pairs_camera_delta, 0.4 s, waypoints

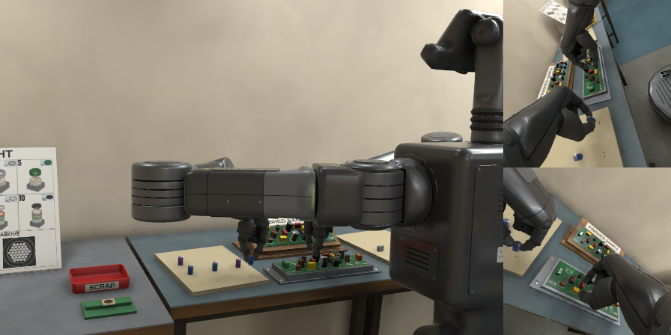R 147 192 1304, -7 96 26, -32 -27 91, 6, tips 15 32 124, 16 62 126, 7 44 74, -10 40 66, -21 39 60. L 1 202 1258, -5 98 19, -72 9 -69, 1, tips 15 -35 124, 17 -56 125, 7 -44 64, -10 -42 57, -22 -41 51. Camera 1301, 6 -98 -19

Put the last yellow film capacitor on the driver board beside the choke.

R: position x=+24 y=-10 z=+11 rotation rx=-0.4 ry=-1.3 rz=-0.5 grip=+3 thumb thumb_x=+0 thumb_y=-1 thumb_z=+0 index index_x=-1 index_y=+2 index_z=+0 middle middle_x=+0 middle_y=+0 middle_z=+0 ring ring_x=+0 ring_y=+1 ring_z=-1 little little_x=+0 little_y=+0 little_z=+0 | L: position x=+23 y=-15 z=+6 rotation rx=+0.2 ry=+0.0 rz=+0.0 grip=-1 thumb thumb_x=+2 thumb_y=-16 thumb_z=-5 index index_x=+1 index_y=+16 index_z=-6 middle middle_x=+0 middle_y=+0 middle_z=-1 ring ring_x=-1 ring_y=-1 ring_z=-1 little little_x=+0 little_y=+0 little_z=+0
